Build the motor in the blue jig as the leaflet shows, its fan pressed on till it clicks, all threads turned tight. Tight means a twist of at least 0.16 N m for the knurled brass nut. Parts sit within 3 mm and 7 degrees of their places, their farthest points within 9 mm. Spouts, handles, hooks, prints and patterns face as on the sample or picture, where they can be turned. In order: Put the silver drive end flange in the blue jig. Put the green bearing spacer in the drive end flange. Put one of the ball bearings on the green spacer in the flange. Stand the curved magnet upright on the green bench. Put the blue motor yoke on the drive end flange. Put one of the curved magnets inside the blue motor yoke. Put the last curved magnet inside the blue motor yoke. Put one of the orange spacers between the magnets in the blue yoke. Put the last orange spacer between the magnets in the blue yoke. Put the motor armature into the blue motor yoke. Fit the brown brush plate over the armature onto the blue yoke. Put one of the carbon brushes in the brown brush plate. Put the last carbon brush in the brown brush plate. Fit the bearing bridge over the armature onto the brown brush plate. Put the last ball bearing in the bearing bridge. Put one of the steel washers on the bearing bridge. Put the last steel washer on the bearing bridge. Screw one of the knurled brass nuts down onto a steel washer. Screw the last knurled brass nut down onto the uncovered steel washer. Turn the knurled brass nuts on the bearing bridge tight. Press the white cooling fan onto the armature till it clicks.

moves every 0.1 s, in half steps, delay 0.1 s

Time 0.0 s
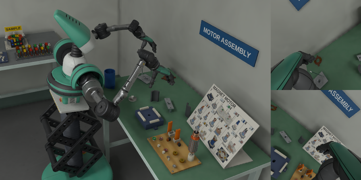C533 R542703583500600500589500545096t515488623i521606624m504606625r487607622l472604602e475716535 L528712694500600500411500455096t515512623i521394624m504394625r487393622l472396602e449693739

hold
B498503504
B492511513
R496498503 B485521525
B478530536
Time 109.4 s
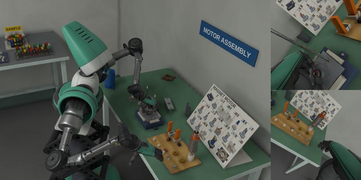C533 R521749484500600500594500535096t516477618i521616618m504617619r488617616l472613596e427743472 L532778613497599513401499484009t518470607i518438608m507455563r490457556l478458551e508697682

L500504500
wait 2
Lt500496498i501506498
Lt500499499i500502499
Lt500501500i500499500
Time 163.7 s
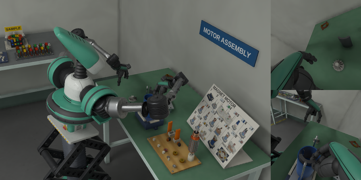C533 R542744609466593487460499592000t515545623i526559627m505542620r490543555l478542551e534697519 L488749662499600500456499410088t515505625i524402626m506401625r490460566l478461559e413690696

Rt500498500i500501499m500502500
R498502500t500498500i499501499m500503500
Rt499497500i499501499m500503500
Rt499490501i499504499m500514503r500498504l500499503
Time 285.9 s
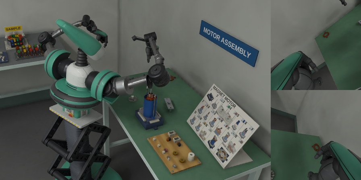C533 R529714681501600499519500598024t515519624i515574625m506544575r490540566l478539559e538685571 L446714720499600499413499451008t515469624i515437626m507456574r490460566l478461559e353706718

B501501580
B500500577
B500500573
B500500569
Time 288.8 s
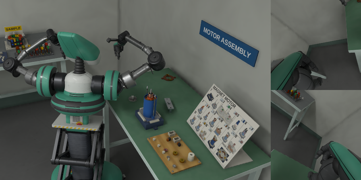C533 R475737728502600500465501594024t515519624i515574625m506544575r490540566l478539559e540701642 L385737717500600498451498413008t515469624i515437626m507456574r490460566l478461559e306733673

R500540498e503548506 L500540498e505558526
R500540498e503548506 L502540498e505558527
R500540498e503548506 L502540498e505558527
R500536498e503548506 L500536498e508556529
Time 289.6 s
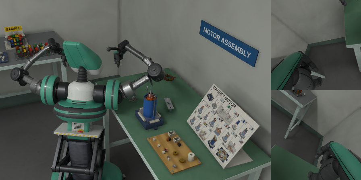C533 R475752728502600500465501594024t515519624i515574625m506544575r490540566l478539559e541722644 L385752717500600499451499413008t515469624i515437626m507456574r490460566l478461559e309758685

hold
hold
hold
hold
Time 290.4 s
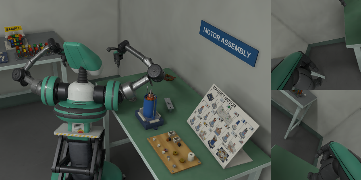C533 R475751727502600501464500593030t515516625i516580626m506543581r490540566l478539559e541723644 L385752717500600499451499413008t515469624i515437626m507456574r490460566l478461559e310760687

Rt500476497i507521497m499554538
Ri505512497m501548518
Ri503505499m501528503
Rm501514500
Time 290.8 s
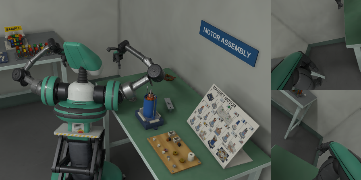C533 R475751727502600501464500593096t515489623i523605624m505597626r490540566l478539559e541723644 L385752717500600499451499413008t515469624i515437626m507456574r490460566l478461559e310760687

hold
hold
hold
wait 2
R513502504t500501501i501500500m500498500
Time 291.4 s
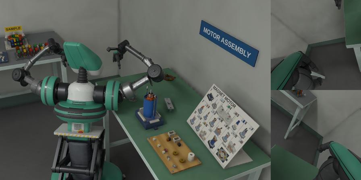C533 R475751727502600501464500593096t515488623i523605625m506606626r490540566l478539559e541723644 L385752717500600499451499413008t515469624i515437626m507456574r490460566l478461559e310760687

R528506509500502500500
R552512518
R573516529500504500500i500501500 L502500500
R590520535500504500500
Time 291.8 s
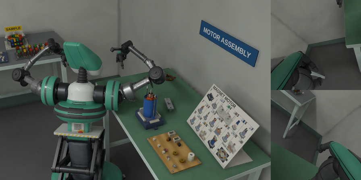C533 R484753730501600501466500594096t515489623i524603625m506605626r490540566l478539559e543726643 L385752717500600499451499413008t515469624i515437626m507456574r490460566l478461559e310760687

R597522538500504500500
R601524537500504500500
R601522537500504500500
R603522535500504500500
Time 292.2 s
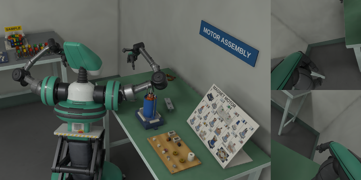C533 R505758738501600500469500595096t515490624i524604625m506605626r490540566l478539559e547735642 L385752717500600499451499413008t515469624i515437626m507456574r490460566l478461559e310760687

R603524535500504498500
R602526531500506498500
R603526529
R605526524502504500500
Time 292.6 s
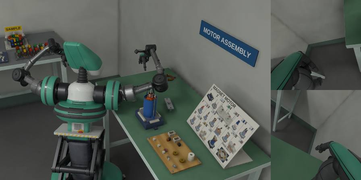C533 R527763745501600499472501596096t515490624i524604625m506605626r490540566l478539559e549739643 L385752717500600499451499413008t515469624i515437626m507456574r490460566l478461559e310760687

R604528522502506500500
R605530516
R606532510500504498500
R604534502500506498500
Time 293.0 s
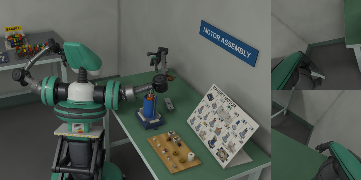C533 R550769749501600500474500597096t515490624i524604625m506605626r490540566l478539559e549741644 L385752717500600499451499413008t515469624i515437626m507456574r490460566l478461559e310760687

R603534496
R599532495502504500500
R585530496502504500500
R555528498
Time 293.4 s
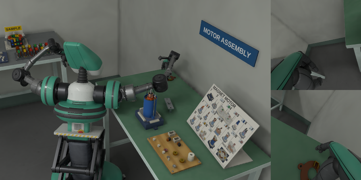C533 R572777748500600500478500597096t515489624i524604625m506605626r490540566l478539559e549743647 L385752717500600499451499413008t515469624i515437626m507456574r490460566l478461559e310760687

R524524499500502498500
R506514499
hold
hold
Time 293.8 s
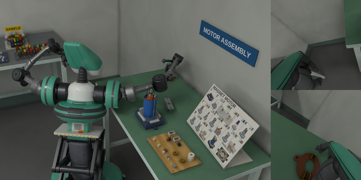C533 R577781747501600500479500598096t515489624i524604625m506605626r490540566l478539559e549744649 L385752717500600499451499413008t515469624i515437626m507456574r490460566l478461559e310760687

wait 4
R498498500
hold
hold
R500500500
hold
R502504500
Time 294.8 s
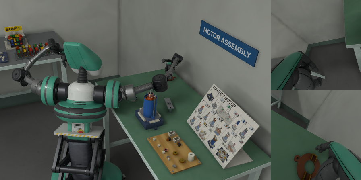C533 R577781748501600500479500598096t515489624i524604625m506605626r490540566l478539559e549744649 L385752717500600499451499413008t515469624i515437626m507456574r490460566l478461559e310760687

R502510502
R502518502
R502524502
R500524500
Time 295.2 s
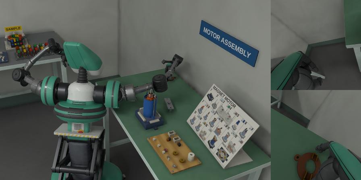C533 R577784748501600500478500598096t515489624i524604625m506605626r490540566l478539559e549744649 L385752717500600499451499413008t515469624i515437626m507456574r490460566l478461559e310760687

R500516500
R500506500
hold
R500500498
hold
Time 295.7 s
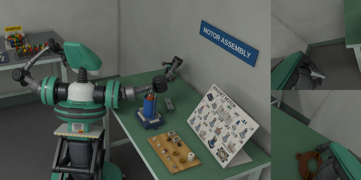C533 R577787748501600500478500598096t515489624i524604625m506604626r490540566l478539559e550745649 L385752717500600499451499413008t515469624i515437626m507456574r490460566l478461559e310760687

hold
R500500500
Rt500505501i500496501m500498500
Rt500507501i500494501m500496500
Rt500506501i500494501m500496500
Rt500504500i500496500m500495500
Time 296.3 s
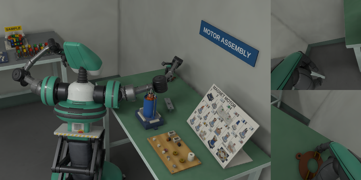C533 R577787748501600500478500598093t515494624i524600626m506604625r490540566l478539559e550746649 L385752717500600499451499413008t515469624i515437626m507456574r490460566l478461559e310760687

Rt500504500i500497500m500495500
Rt500499500i500502500m500495500
Rt500498500m500495500
Rm500495500
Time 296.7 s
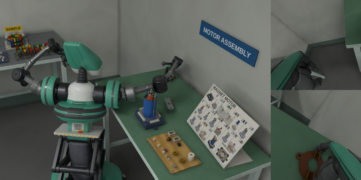C533 R577787748501600500478500598087t515496625i524599626m506599625r490540566l478539559e550746649 L385752717500600499451499413008t515469624i515437626m507456574r490460566l478461559e310760687

Ri500501500m500495500
Rm500494500
Rt500503500m500499500
Rt500510502i499496501m500497501r500500499l500500499
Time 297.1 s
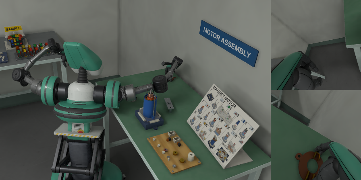C533 R577787748501600500478500598088t515494624i524601626m506595625r490540566l478539559e550745649 L385752717500600499451499413008t515469624i515437626m507456574r490460566l478461559e310760687

Rt500516502i499493501m500494500r500500497l501500497
Rt500517502i499493501m500492500
Rt500515501i500495501m500490500r500500497l501501497
Rr500500497
Rl500500498
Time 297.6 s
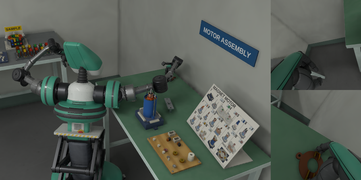C533 R577787748501600500478500598083t515498625i523597626m506596625r490540563l479540556e550745649 L385752717500600499451499413008t515469624i515437626m507456574r490460566l478461559e310760687

Rr500500497l500500498
hold
Rr500501497l500501498
R500498500
R500494500
